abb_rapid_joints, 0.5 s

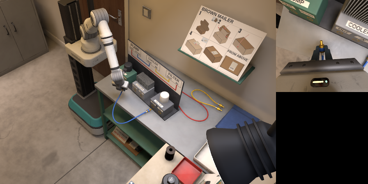R joints 19 42 107 21 48 32, 519 -95 82, -14 34 -93, 92 38 0, 16. Torso joints 564. Base. Camera 1383 -903 1374, -44 50 -75, 73 68 2
MoveAbsJ [19.1,41.9,106.8,21.4,48.2,31.8], vmax, fine, tool0;
g_MoveTo 16.5;
Set_torso [563.7];
Set_base [0.0,0.0,0.0];

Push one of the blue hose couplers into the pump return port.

MoveAbsJ [24.0,39.0,124.7,44.7,35.9,26.3], vmax, fine, tool0;
g_MoveTo 0.3;
Set_base [0.1,0.0,0.0];
